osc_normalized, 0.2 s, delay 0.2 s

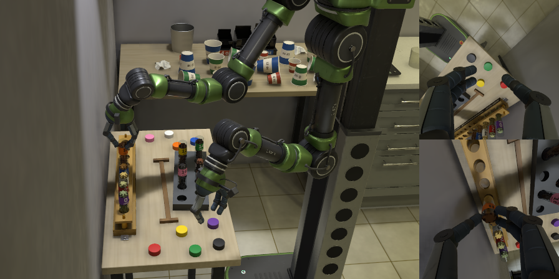R 651 -7 1064, -2 0 -100, -98 19 2, 21, tips 0 -20 145, 12 19 146, -12 18 146. L 412 365 1070, -1 -1 -100, 78 62 -1, 44, tips 0 31 145, 12 -30 147, -12 -30 147. Base. Camera 591 1386 1984, -14 -83 -54, -99 13 4

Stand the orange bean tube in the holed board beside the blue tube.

[-0.001, 0.000, -0.103, -0.003, 0.005, 0.000, 0.90, 0.000, 0.000, 0.000, 0.000, 0.000, 0.000, 0.000, 0.000, 0.000, 0.000, 0.000, 0.000, 0.000, 0.000, 0.000, 0.30, 0.000, 0.000, 0.000, 0.000, 0.000, 0.000, 0.000, 0.000, 0.000, 0.000, 0.000, 0.000]
